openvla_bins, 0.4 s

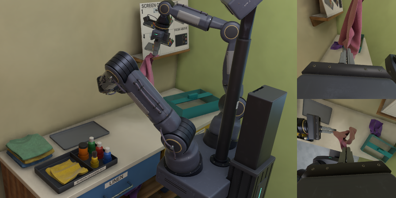R 34 -225 1564, -21 86 46, 38 -36 85, 2. L -67 -77 1595, 55 -5 83, 79 33 -51, 2. Base. Camera 854, 7 -91 -41

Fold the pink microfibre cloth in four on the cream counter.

139 146 132 127 117 117 0 126 140 110 97 118 153 0 128 128 128
